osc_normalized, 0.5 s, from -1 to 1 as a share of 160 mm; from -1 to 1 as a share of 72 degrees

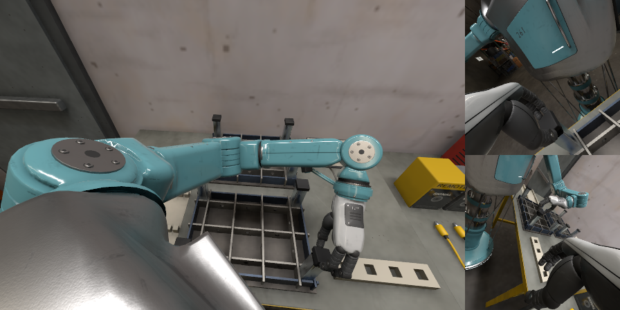R 457 -314 225, 0 0 -100, 0 100 0, 52, tips 15 13 124, 21 80 125, 4 80 125. L 337 57 174, -18 -1 -98, 69 71 -13, 30, tips 16 -24 124, 22 -68 126, 4 -69 125. Base. Head 51 44. Camera 90 63 611, 45 56 -69, 78 -63 0

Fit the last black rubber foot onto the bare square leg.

[0.000, 0.000, 0.000, 0.000, 0.000, 0.000, -0.08, 0.000, 0.000, 0.000, 0.000, 0.000, 0.000, 0.000, 0.000, 0.000, -0.058, 0.002, -0.080, 0.001, -0.139, -0.004, 0.68, 0.000, 0.000, 0.000, 0.000, 0.000, 0.000, 0.000, 0.000, 0.000, 0.000, 0.000, 0.000, 0.000, 0.000]
